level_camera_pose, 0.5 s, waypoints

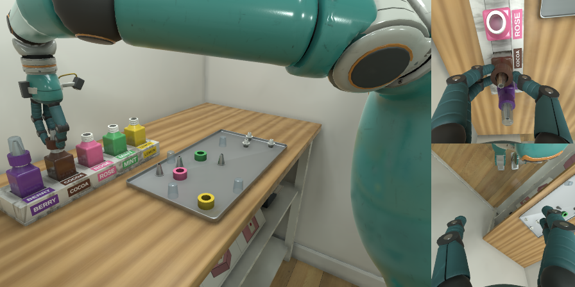R 415 8 702, 0 100 0, -95 0 -31, 126, tips 0 -75 146, 12 74 147, -12 74 147. L -350 237 556, -1 100 0, 78 1 -63, 27, tips 0 22 145, 12 -22 146, -12 -23 146. Base. Camera 1170, 1 39 92, 100 -3 0
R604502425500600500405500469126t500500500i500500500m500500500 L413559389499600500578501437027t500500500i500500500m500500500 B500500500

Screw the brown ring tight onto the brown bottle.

L413560389499600500592501461036t500504500i500496500m500496500
